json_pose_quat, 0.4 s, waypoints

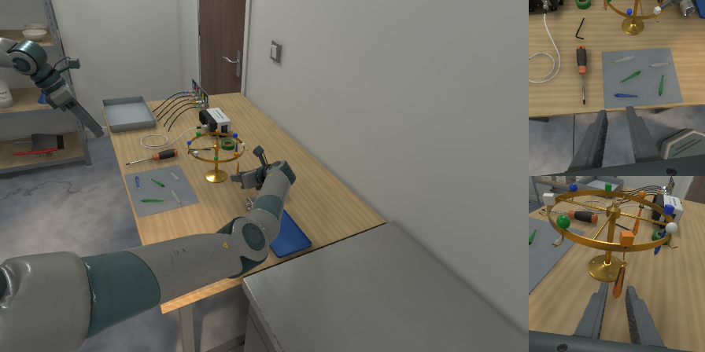R 823 76 49, 17 82 -55, 98 -20 1, 28. L 509 404 203, 43 -21 -88, -30 -95 8, 30. Base. Camera 139 -559 726, 65 49 -58, 65 -75 10
{"right": {"position": [0.823, 0.076, 0.049], "rotation": [0.296, -0.679, -0.559, -0.372], "gripper": 0.028}, "left": {"position": [0.509, 0.404, 0.203], "rotation": [0.075, 0.959, -0.139, 0.234], "gripper": 0.030}, "base": [0.000, 0.000, 0.000]}

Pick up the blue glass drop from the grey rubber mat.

{"right": {"position": [0.821, 0.070, 0.055], "gripper": 0.030}}
